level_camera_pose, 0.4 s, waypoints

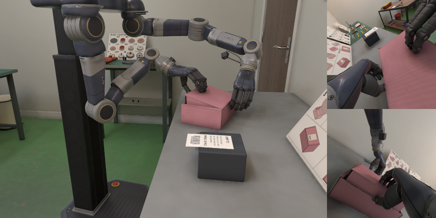R 134 258 990, 44 87 -24, 77 -50 -41, 39, tips 15 22 124, 21 75 125, 4 77 125, -13 73 122, -27 73 109. L 273 303 945, -17 98 5, 31 0 95, 17, tips 16 -31 124, 21 -63 125, 4 -63 126, -13 -63 122, -27 -66 109. Base. Camera 1158, 0 32 95, 100 1 0
R534565498544587476577450459039t500500500i500500500m500500500r500500500l500500500 L568576486483598505531500595017t500500500i500500500m500500500r500500500l500500500 B500500500

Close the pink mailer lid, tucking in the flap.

R530568498534592482581462456044t500498500i500502500m500501500r500503500l500502500 Lt502500500i499500500m500499500r500499500
